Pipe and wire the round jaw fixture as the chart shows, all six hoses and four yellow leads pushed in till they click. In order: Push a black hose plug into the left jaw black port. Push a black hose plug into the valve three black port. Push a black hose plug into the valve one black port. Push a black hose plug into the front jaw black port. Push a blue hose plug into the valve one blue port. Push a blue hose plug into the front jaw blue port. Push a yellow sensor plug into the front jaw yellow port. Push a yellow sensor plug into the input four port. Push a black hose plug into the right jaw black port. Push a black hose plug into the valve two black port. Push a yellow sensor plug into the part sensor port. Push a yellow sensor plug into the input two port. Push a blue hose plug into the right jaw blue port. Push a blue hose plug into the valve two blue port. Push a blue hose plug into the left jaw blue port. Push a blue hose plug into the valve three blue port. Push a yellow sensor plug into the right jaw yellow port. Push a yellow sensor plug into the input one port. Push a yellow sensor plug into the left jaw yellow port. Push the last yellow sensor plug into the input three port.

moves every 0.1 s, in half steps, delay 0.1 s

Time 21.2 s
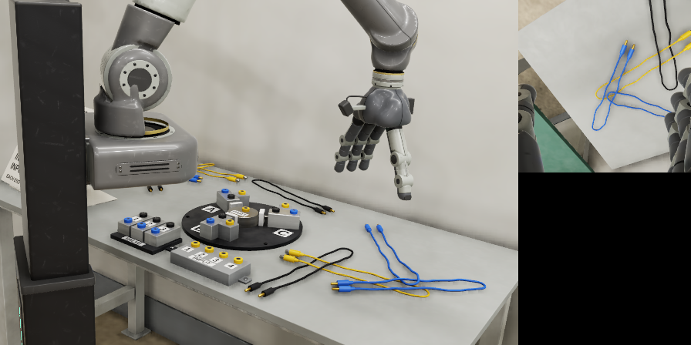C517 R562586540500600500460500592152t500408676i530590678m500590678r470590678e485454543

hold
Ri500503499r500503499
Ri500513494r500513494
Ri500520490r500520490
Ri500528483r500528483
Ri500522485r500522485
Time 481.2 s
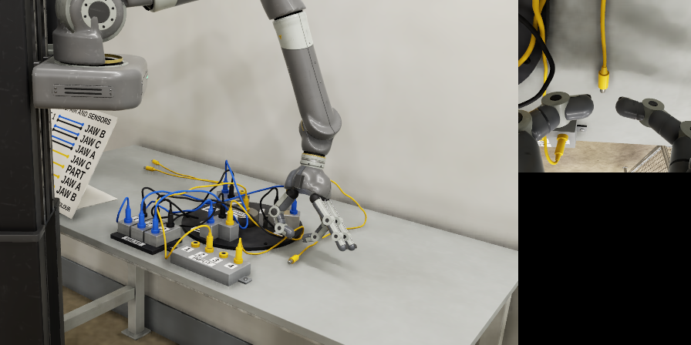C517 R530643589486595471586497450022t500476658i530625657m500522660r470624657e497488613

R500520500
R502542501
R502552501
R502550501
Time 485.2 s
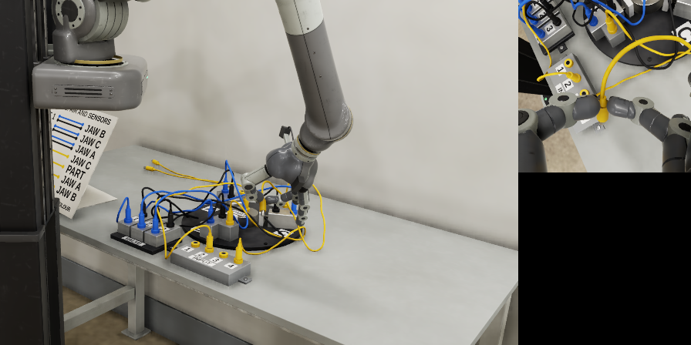C517 R504613578454573550587528539006t500483658i530597675m500512661r470598676e493474530

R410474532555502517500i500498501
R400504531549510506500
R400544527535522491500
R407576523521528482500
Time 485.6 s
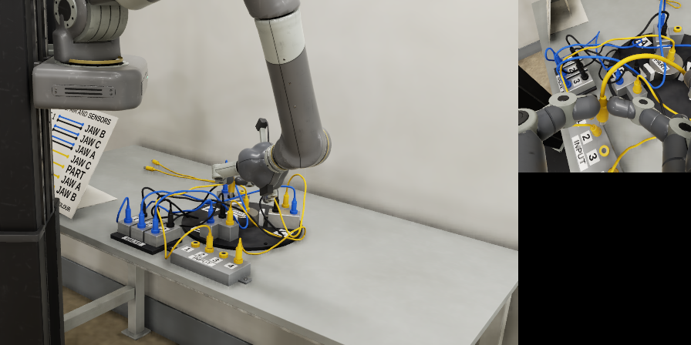C517 R485610585452548574588518545006t500483658i530595676m500512661r470598676e485487510

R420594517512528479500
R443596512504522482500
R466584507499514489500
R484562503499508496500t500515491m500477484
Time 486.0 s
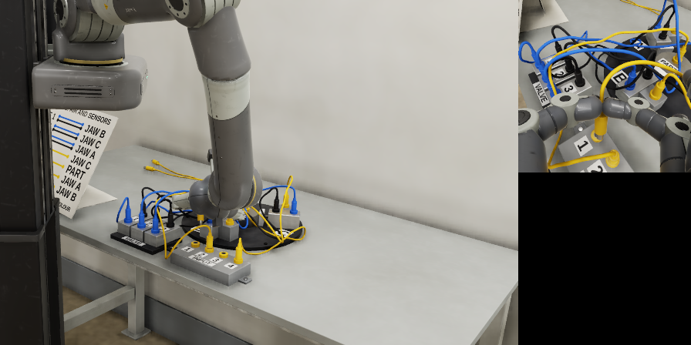C517 R470629589473546585596502529000t500486656i530595676m500507658r470598676e474509493

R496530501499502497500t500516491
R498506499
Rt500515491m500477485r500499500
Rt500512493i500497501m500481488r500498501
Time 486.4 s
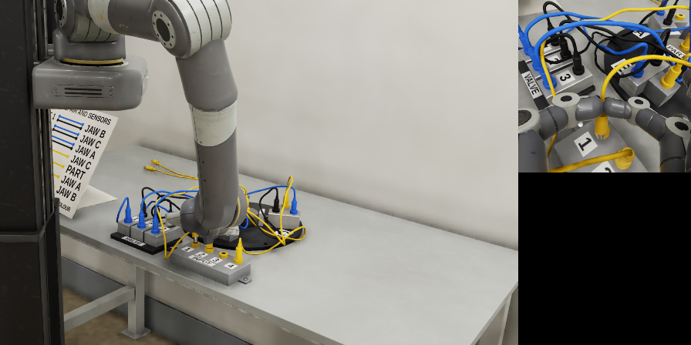C517 R469635589475547585596501528000t500486657i530594676m500508659r470598676e473513492

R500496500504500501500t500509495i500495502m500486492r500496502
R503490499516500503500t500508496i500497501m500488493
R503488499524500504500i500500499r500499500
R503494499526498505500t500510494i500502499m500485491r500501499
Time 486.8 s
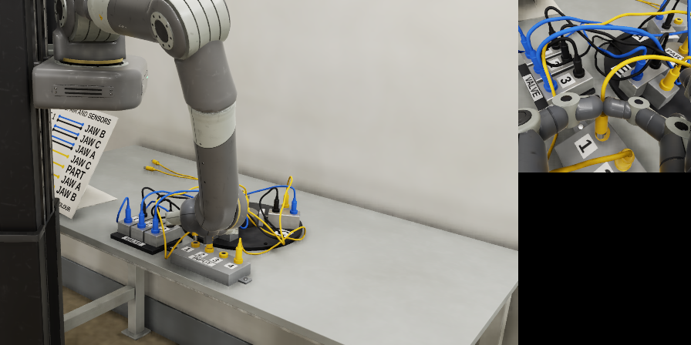C517 R469634589475540588596500528000t500486658i530591678m500508659r470594677e471517491

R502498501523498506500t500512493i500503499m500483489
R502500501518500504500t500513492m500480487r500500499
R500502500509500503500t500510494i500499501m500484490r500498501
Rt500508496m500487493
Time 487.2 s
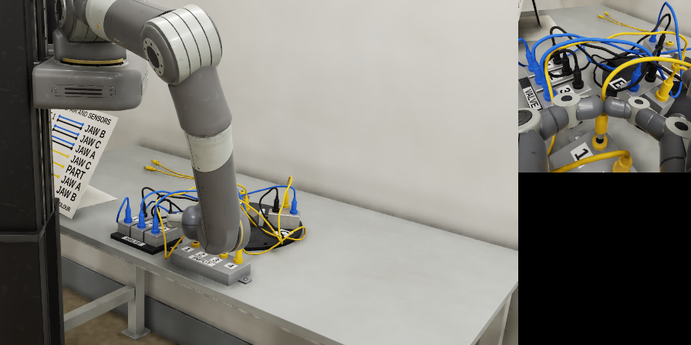C517 R469633589473525593596499528000t500486658i530594677m500508659r470594676e470525490

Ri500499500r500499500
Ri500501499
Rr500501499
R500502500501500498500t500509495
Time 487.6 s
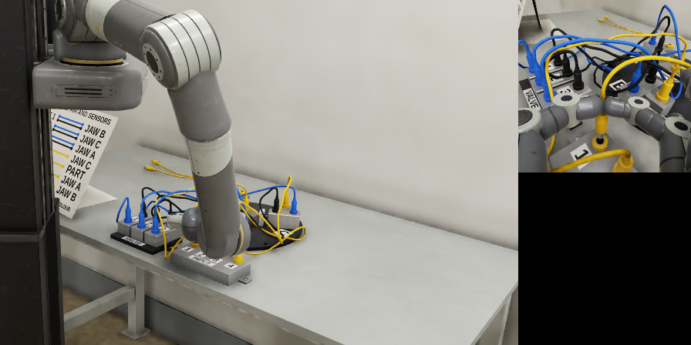C517 R469633589473525593596499528000t500486658i530593677m500508660r470592677e470525490

R501506498i500501500
R499508496501500498500r500501500
R498510499
R499510504
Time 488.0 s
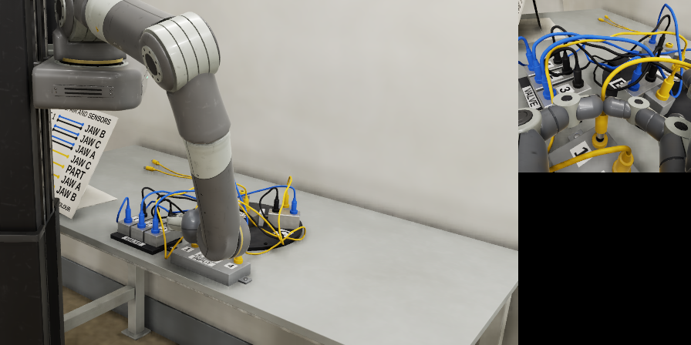C517 R469634589473525593596498528000t500486658i530594676m500508660r470594676e470527490

R498510506
R499508504
R500506500
R501504496
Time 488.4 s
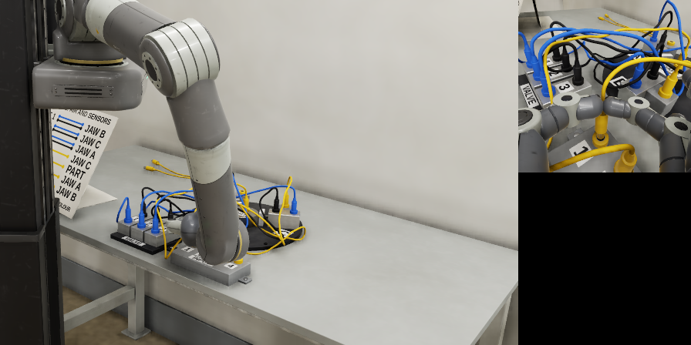C517 R469636590473524593596498528000t500486658i530594677m500508660r470594676e470529491

R503504491t500510494m500486491
R505504487t500511493m500483489
R505504485t500513492m500480487
R503504484t500515491m500478485
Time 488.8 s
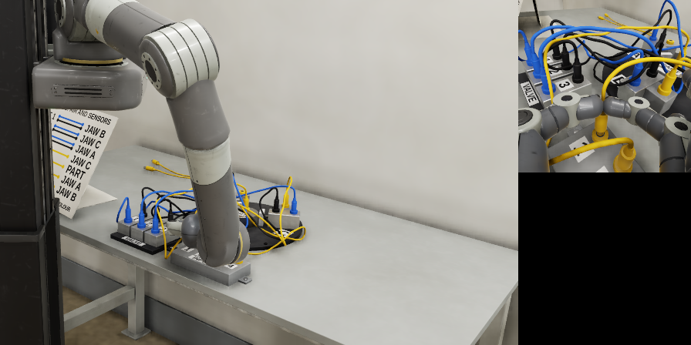C517 R470637588473524593596498528000t500486658i530594677m500508660r470594676e470528491

R503506486t500516489m500476482
R503506491t500518488m500473480
R503508492500500500500
R501512496
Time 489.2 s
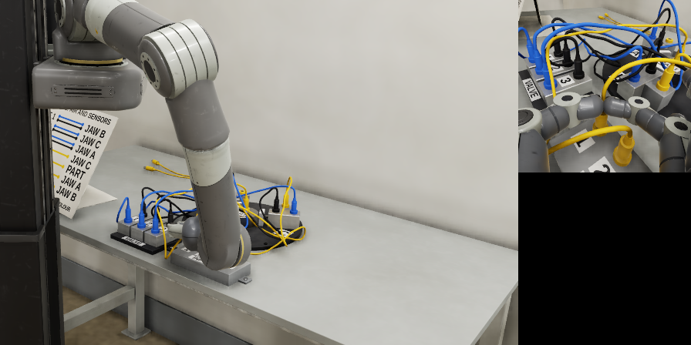C517 R470637586473524593596498528000t500487659i530594677m500508660r470594676e469529490

R499516496
R499518496
hold
hold
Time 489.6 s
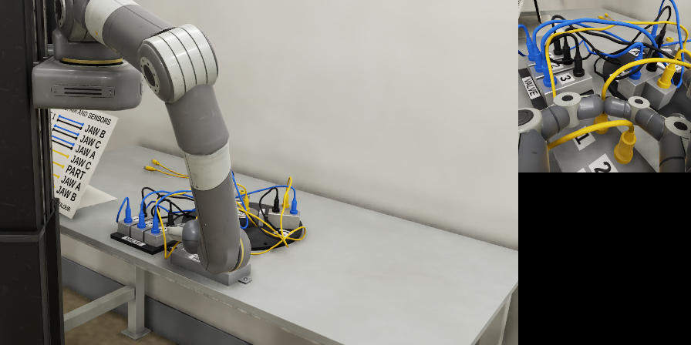C517 R470638586473523593596498528000t500487659i530594677m500508660r470594676e469531491

R502506494i500501500
R502502494t500512491i500507497m500480486r500507497
Rt500501496i500517491m500497495r500517491
Rt500491500i500522486m500511499r500527483
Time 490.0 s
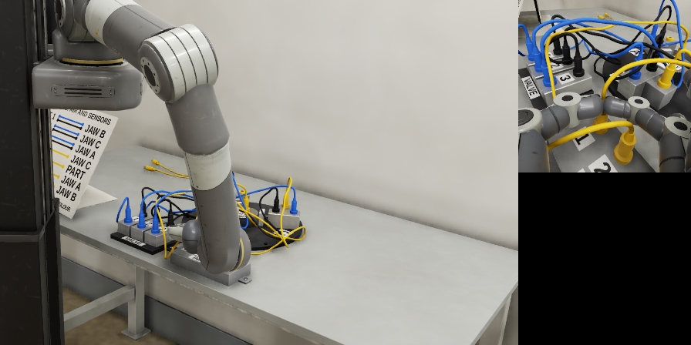C517 R470638586473524593596498528000t500487659i530598675m500508660r470598675e469530491

Rt500489501i500518488m500515500r500522485
Rt500488501i500515489m500515501r500514489
Rt500494500i500510492m500507501r500506494
Rt500498499
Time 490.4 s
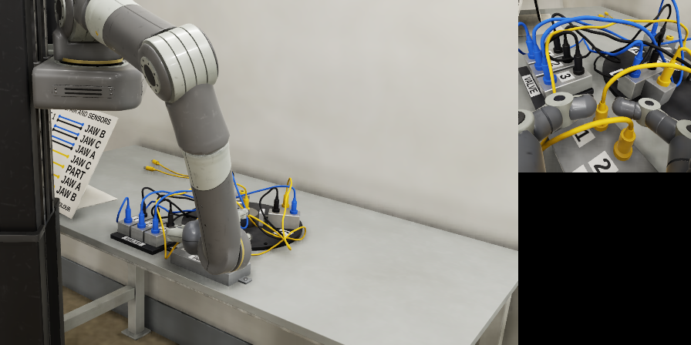C517 R470639586473524593596498528022t500476659i530621660m500522660r470622659e469530491

Rt500501499m500499500r500503498
hold
R501496498
R502472494
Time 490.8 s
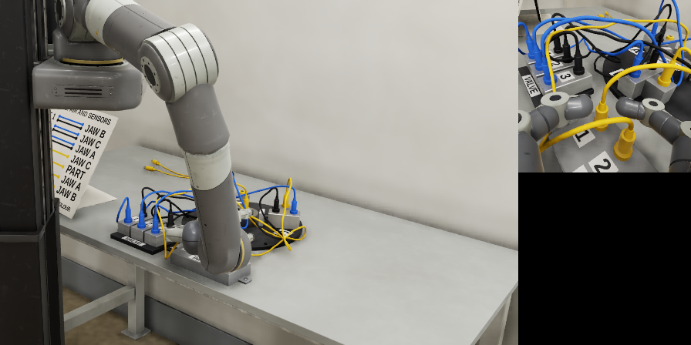C517 R470639586473524593596498528022t500476657i530625657m500522660r470626656e469530491

R503444491498500499500
R502424488491500497500
R503414492483500494500
R501408498475500491500e477362498
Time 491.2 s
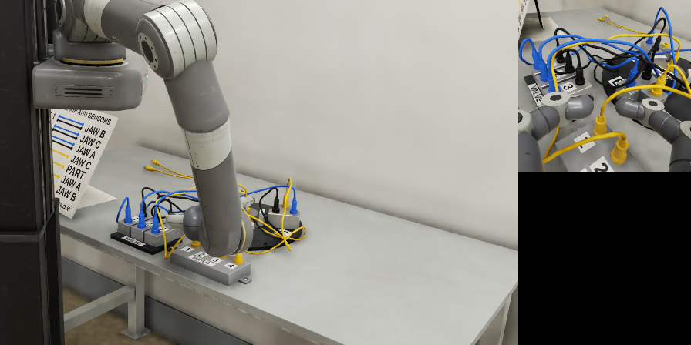C517 R471626583474530592596498528022t500476658i530625657m500522660r470625656e468510489

R499406502467500491500r500499500e452358498
R499406504465500490500e442356508
R499410504468500489500e443362523
R501412503468500489500r500501500e440366534
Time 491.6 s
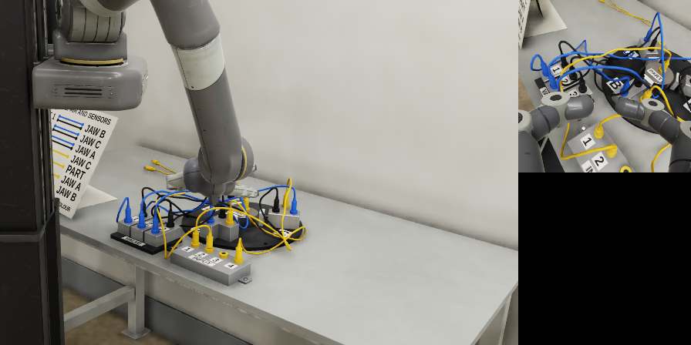C517 R471606584477553581596498528022t500476658i530625657m500522660r470624657e457478491

R499416502469500491500e441374547
R497422503473500493500
R499440504479500493500
R501470503489500496500
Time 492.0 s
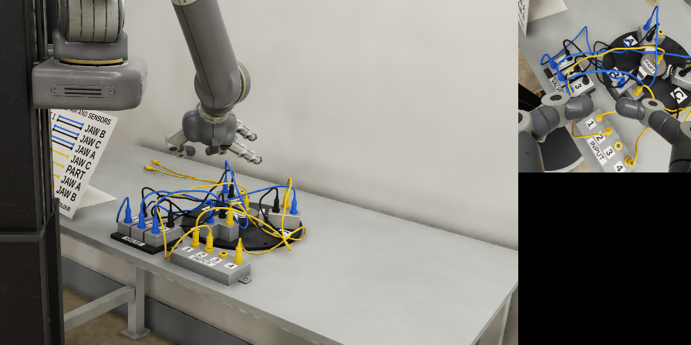C517 R471588584482572566596498529022t500476658i530625657m500522660r470625657e446451505

hold
R501500498
R501500498
B500500502
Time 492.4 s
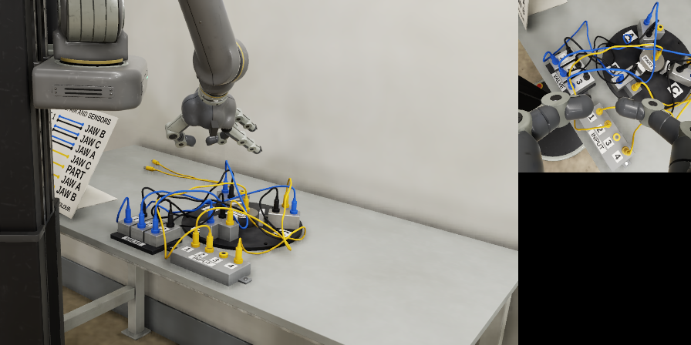C517 R471586584482575564596498529022t500476658i530625657m500522660r470624658e445449507

B501500512
B502500528
R502500501 B503500544
B505500556
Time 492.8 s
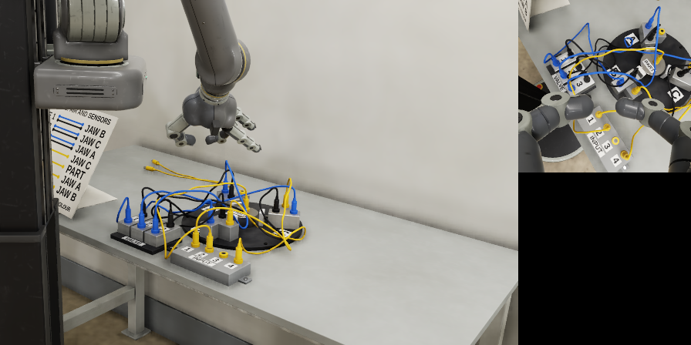C517 R470586588479574563594498534022t500476658i530625657m500522660r470624658e450449510

R498500504 B505500563
B505500566
B505500562
B504500553
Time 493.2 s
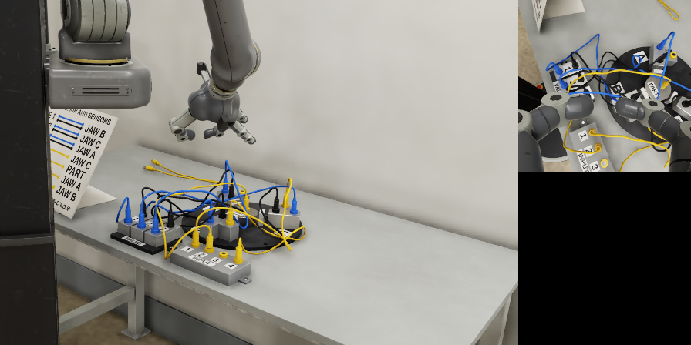C517 R467586602467574558586498552022t500476658i530625657m500522660r470624658e463449522

B503500540
B502500524
R501500498 B503500511
B512500515
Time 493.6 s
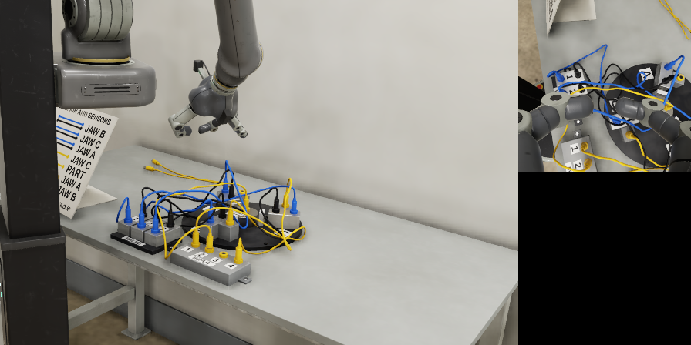C517 R465586609461574554580498560022t500476658i530625657m500522660r470624658e468449528

B527501532
B539502548
B543502553
B540502549
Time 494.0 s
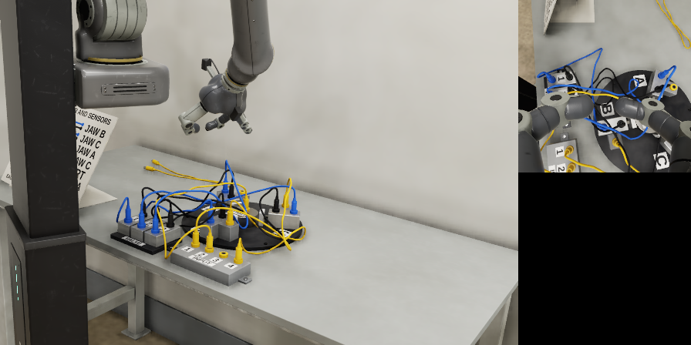C517 R472586622455574550573498569022t500476658i530625657m500522660r470624658e486449544

R494498497 B531501538
B516500520
hold
R498498494
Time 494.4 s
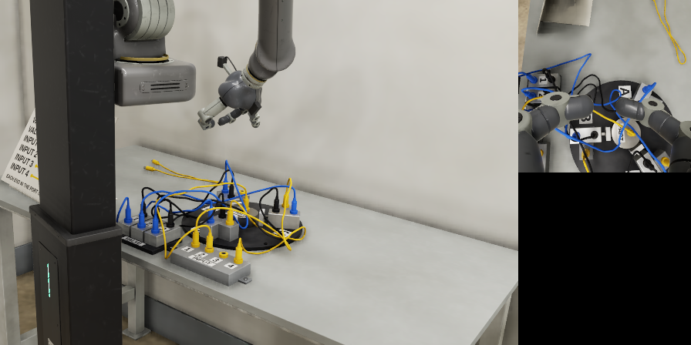C517 R476586634450574545566498575022t500476658i530625657m500522660r470624658e495449554

hold
hold
hold
hold
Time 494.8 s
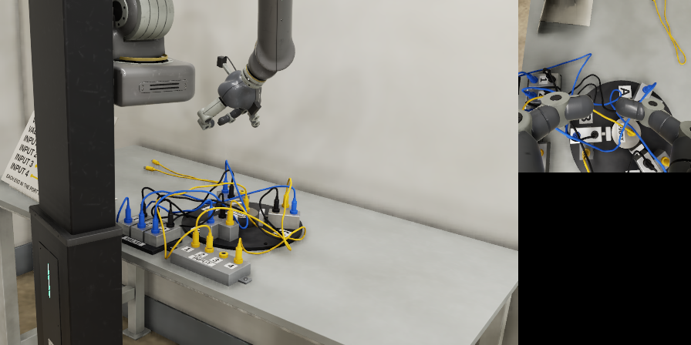C517 R476586633451574545566498575022t500476658i530625657m500522660r470624658e495449554

R492510512499488496500
R484522525497474490500
R479532538496464485500e547512570
R474538541496460483500
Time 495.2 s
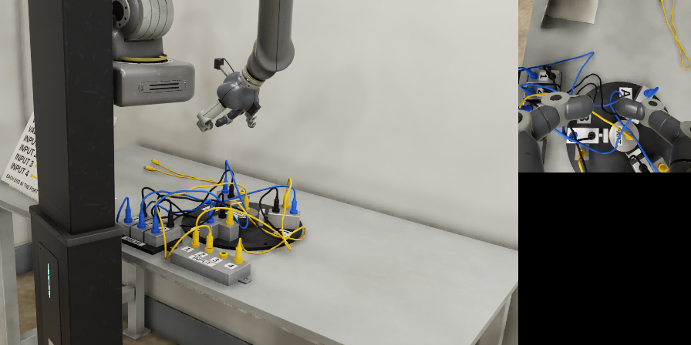C517 R473590636449577538555496583022t500476658i530625657m500522660r470624658e502451563

R473542543498458481500
R473544543501458482500
R472544545501458482500e528518608
R469544551502454480500e523524615
